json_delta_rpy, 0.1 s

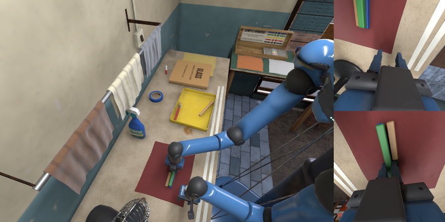R 523 36 871, 0 0 -100, 100 -3 0, 15. L 438 186 897, 17 0 -99, -98 3 -17, 40. Base. Camera 449 448 1845, 18 -64 -75, -97 -26 -1

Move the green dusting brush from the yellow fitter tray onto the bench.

{"right": {"position": {"x": 0.1, "y": 0.0, "z": -0.9}, "grip": 0.00}}
